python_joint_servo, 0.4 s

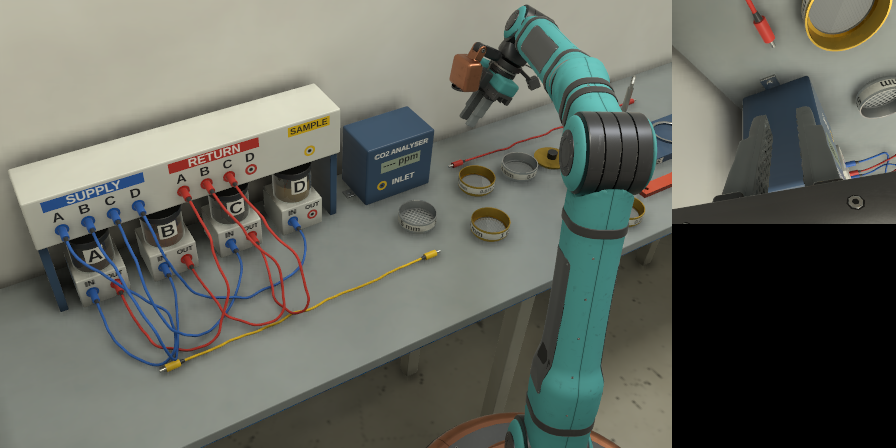R joints 22 10 94 28 88 -114, 706 -150 140, 2 50 -86, -100 5 0, 20. Camera -466 633 1056, 69 -27 -67, -36 -93 1
arm.servo_j([0.389, 0.169, 1.634, 0.494, 1.532, -1.982])
arm.gripper.move(0.020)

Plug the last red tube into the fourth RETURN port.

arm.servo_j([0.424, 0.267, 1.620, 0.440, 1.549, -2.199])
